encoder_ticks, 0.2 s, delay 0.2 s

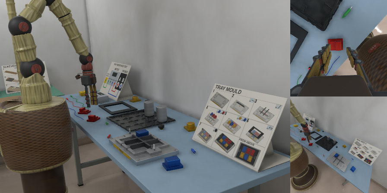R joints -17 -8 43 122 -1 22 65, 347 97 919, 0 -1 -100, -72 -69 0, 49. Torso joints 252. Base. Camera -10 -1777 1376, 35 91 -23, 93 -37 -7
1851,1958,2538,3440,2033,2301,2784,49,252,0,0,2048

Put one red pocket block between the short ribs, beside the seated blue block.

1833,1986,2564,3426,2073,2259,2763,49,252,0,0,2048
